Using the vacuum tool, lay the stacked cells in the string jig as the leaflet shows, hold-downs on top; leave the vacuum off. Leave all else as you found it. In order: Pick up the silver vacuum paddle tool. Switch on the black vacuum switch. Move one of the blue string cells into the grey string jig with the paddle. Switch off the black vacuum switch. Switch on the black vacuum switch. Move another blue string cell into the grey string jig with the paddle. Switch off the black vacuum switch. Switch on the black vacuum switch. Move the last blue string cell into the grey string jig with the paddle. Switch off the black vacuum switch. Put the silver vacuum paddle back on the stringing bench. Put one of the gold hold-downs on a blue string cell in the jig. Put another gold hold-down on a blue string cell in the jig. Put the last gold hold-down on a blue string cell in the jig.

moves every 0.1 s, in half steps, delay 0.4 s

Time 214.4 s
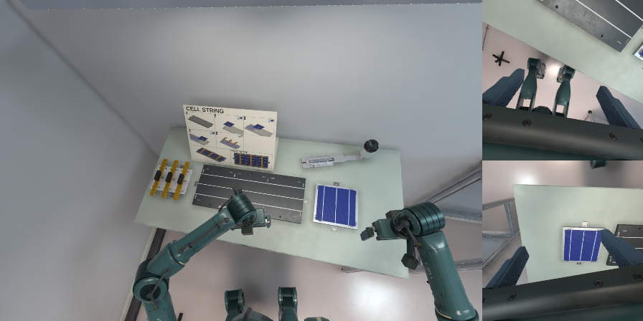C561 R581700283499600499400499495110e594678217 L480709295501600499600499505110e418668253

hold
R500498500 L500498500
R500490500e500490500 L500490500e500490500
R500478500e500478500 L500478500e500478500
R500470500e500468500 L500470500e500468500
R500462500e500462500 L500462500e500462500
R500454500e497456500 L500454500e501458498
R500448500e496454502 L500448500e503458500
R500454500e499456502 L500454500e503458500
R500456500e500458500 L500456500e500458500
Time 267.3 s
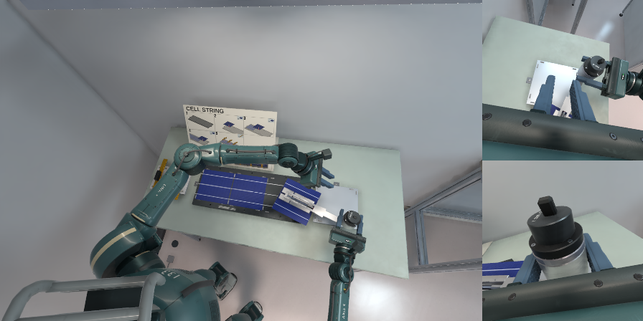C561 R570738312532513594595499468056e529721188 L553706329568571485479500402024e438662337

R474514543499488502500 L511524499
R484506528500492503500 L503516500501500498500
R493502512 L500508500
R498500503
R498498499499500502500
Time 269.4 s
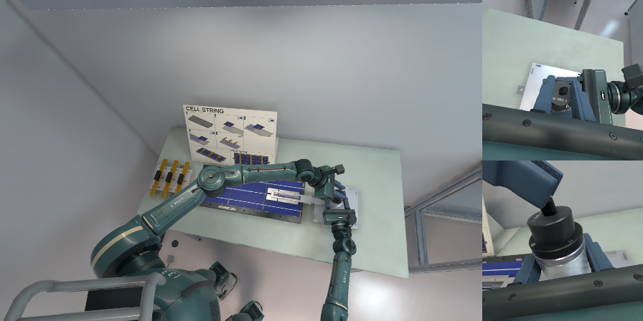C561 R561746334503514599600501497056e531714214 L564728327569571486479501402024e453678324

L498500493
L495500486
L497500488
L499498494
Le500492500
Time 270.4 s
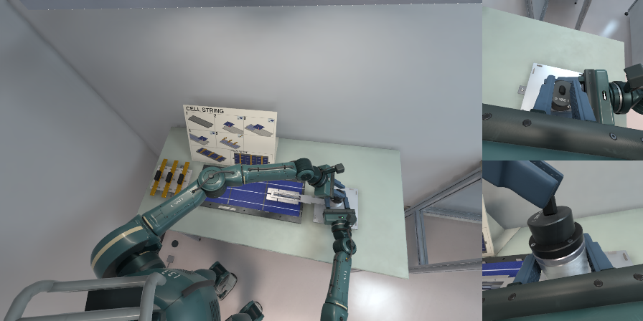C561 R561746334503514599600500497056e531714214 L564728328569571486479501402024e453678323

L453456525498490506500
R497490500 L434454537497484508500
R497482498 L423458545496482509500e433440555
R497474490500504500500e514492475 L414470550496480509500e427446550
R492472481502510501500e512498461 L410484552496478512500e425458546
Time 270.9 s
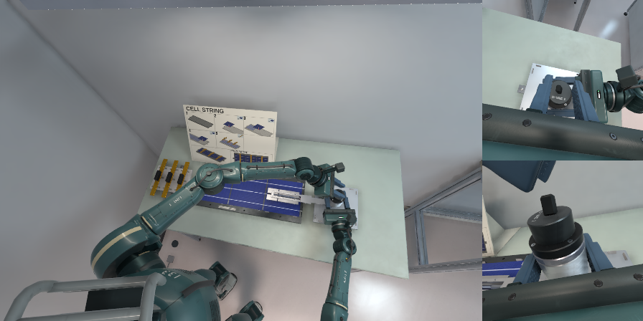C561 R561746334503514599600501497056e531714214 L562724327568572487480500402030e450674327

R485478471502516501500 L407496552496476512500e426466537
R480488457500522500500 L406504554493476512500e427478533
R474494445499528502500 L407508552493476512500e429482527
R469494439499532502500 L407510555496476512500e430484522
R466496436500534500500 L406512554496476512500e431486518
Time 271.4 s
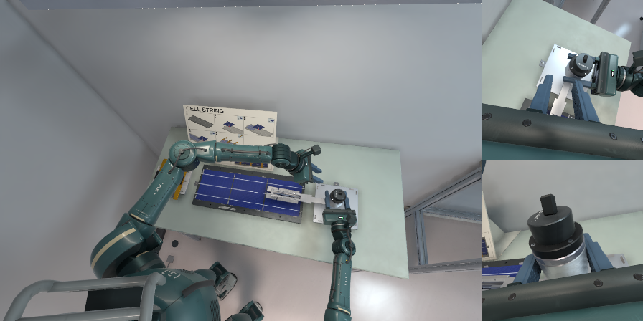C561 R560742332507514599600500493056e533713209 L541714340564577496499496400030e432660341

R465496433503536500500 L406512554496476512500e433492515
R465498433503536500500 L409512554495478514500e434494510
R465498433502536501500 L407510555494478511500e434494507
R467498437502534501500e414540474 L406510554494476511500
R469498441502530501500 L407510552496476512500
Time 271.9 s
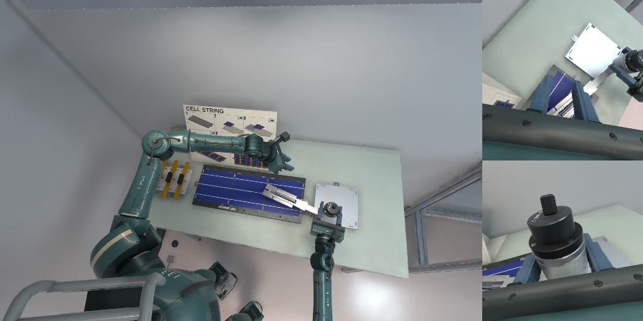C561 R553740318534516593594500466056e522728192 L516716355555583506522493403030e411655348

R472498451502526501500 L407510552496476512500
R475500461501522498500 L407510552496476512500
R479500471501516498500 L407512552496476512500
R486500479502512501500 L414510550494478511500e452502494
R493498490 L447506530497488508500
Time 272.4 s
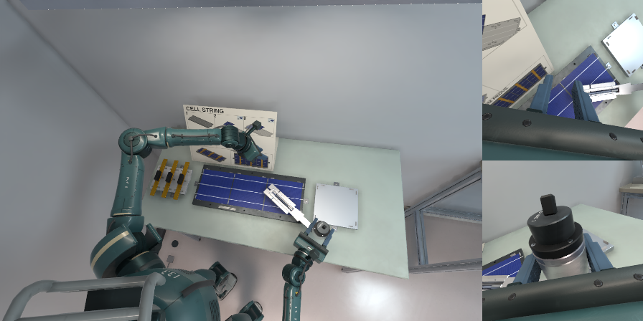C561 R544739300562515577578500438056e499741183 L490719369544589513544491411030e393654350

hold
hold
hold
L500500500
hold
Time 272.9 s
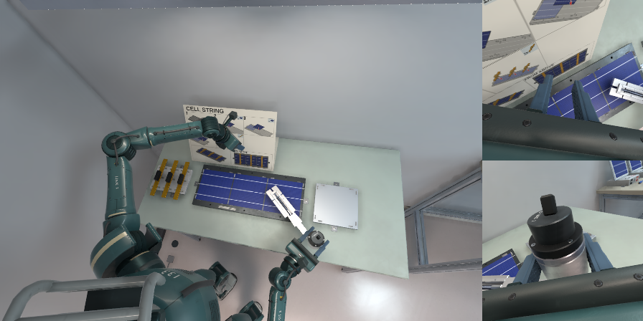C561 R540739292572515568569500427056e488744181 L467721381533593517561493421030e379655349

B500499501
B500497505
B501494510
B502490514
B502486519
B502483524
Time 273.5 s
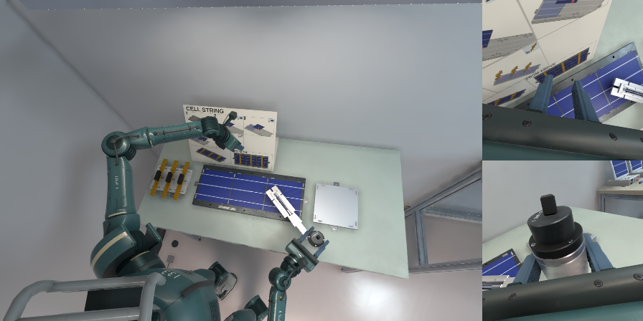C561 R540739292572515568569500427056e488744181 L467722381532593517561493421030e380655349

R498498499503500500500 B503480529
B503477533
B504475537
B504473540
B505470544
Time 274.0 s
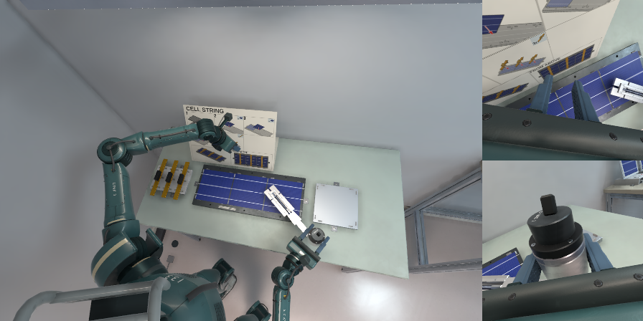C561 R540739295568515572573500432056e495744182 L462722380531593519566493425030e377655342

B505468547
B505466549
B506464552
B506464553
B506463555
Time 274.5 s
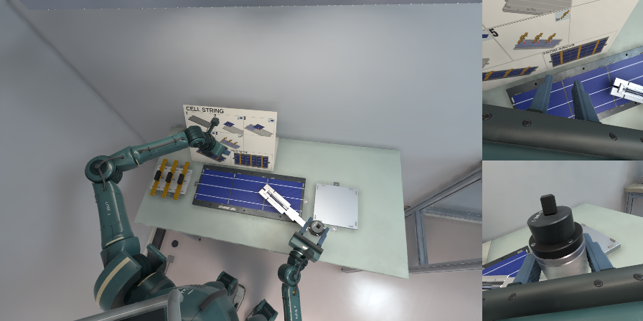C561 R540739303556514581582500443056e512744184 L451722375528593523576493435030e372655325

B506462556
B507461556
B507461556
B506462555
B506463555
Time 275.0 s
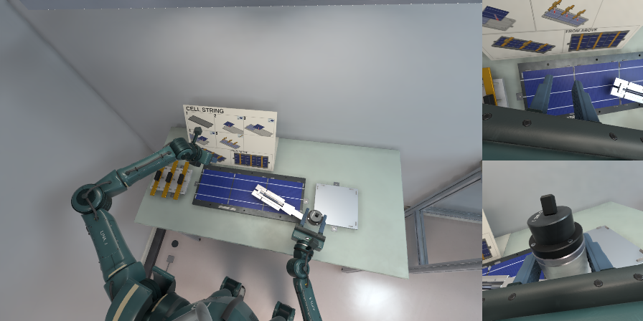C561 R538739313539514591592500460056e534744191 L437722367523593528587493452030e369655302

B506464554
B506465552
B505466549
B505468546
B505470543
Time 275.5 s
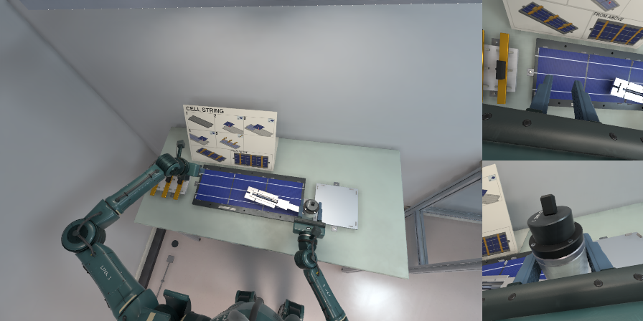C561 R535739324519514597598500481056e557744203 L424722354516593532596493471030e371655276

B504472540
B504475537
B503478533
B503481529
B502484524
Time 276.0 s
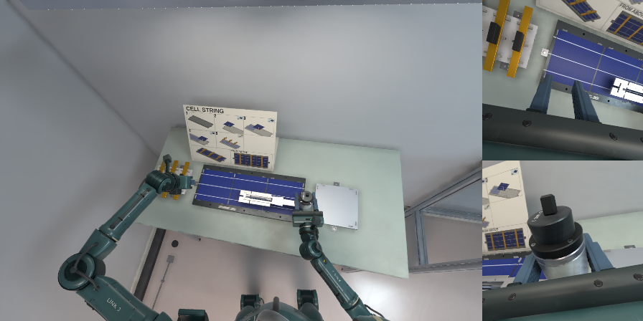C561 R529739332501514599600500499056e573744218 L415721341510593535599493489030e378655255

B502487519
B501490514
B501493510
hold
hold
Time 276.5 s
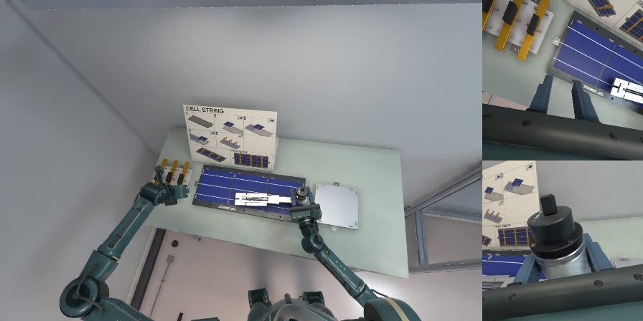C561 R525739337489514598599500512056e583744228 L410722332506593536600493502030e384655242

hold
hold
hold
R518498499 L485506493497496500500
R537498501 L467514484497494500500
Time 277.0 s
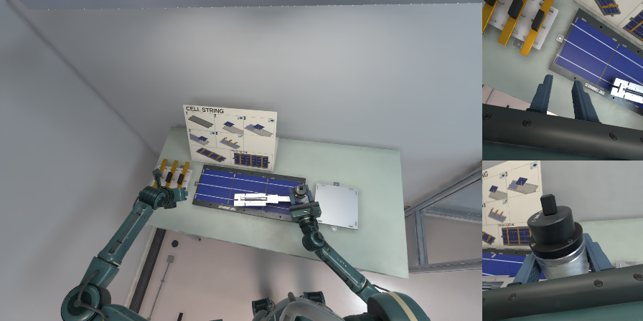C561 R524739338486514598599500515056e585744231 L409722330505593536600493505030e386655239

R554498501500498500500 L449520474496490502500
R566498500499496502500 L437524467494488501500
R580498501 L425530463492486501500
R592498502502498501500 L415534460492484501500
R598498500500496500500 L413534459492482501500e489512471
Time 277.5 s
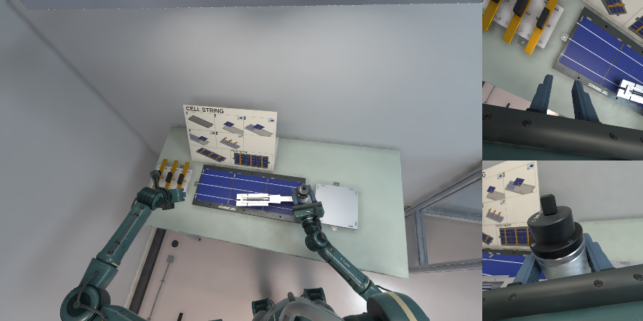C561 R528739338485514598599500515056e588743231 L406723328504594535600494507030e385656238

R600498498500496500500 L412534458492482501500e492506474
R600498498 L413534459490482503500
R601498497500498500500 L415534460490482503500
R602496498500496500500 L425530463493486502500
R600498501 L439526468494488501500
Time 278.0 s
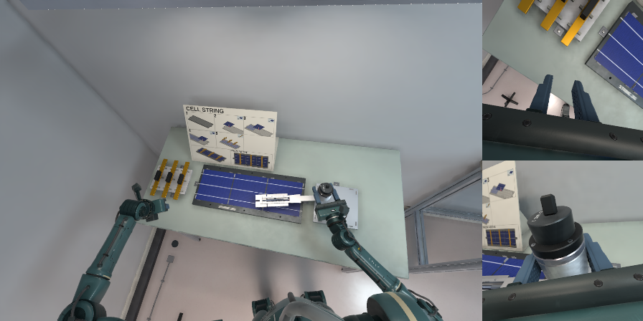C561 R551740338482515597598501518056e609734227 L385731318498596528598495521030e381660229

R599500512502498501500 L454518478494490501500
R592500528 L468512486496494502500
R570500556500500500500 L485506493
R547500584 L495502496
R532502597
